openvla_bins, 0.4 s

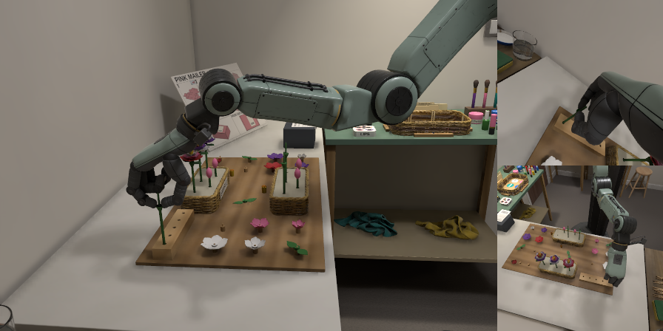R -179 83 868, -1 94 34, -99 -5 12, 0, tips 22 40 129, 25 67 131, 8 53 86, -13 49 76. Base. Camera 1261, -4 -94 -34

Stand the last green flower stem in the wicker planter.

128 125 127 128 128 128 1 128 128 128 128 128 128 128 128 128 128 129 127 128 128 128
